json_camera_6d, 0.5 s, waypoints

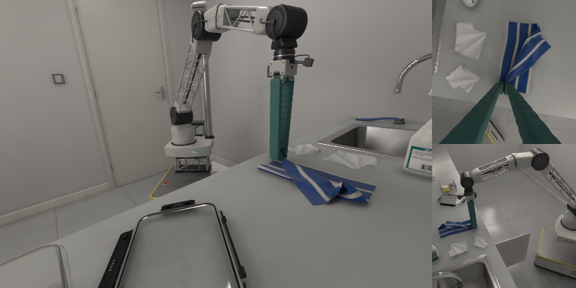R 227 31 707, 4 95 30, -73 24 -64, 2. Camera 1086, -5 -95 -30
{"arm": {"position": [0.227, 0.031, 0.707], "rotation": [0.682, 0.192, -0.706, -0.730, 0.238, -0.641], "gripper": 0.002}}

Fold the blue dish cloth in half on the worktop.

{"arm": {"position": [0.227, 0.032, 0.708], "rotation": [0.681, 0.191, -0.707, -0.730, 0.238, -0.640], "gripper": 0.030}}
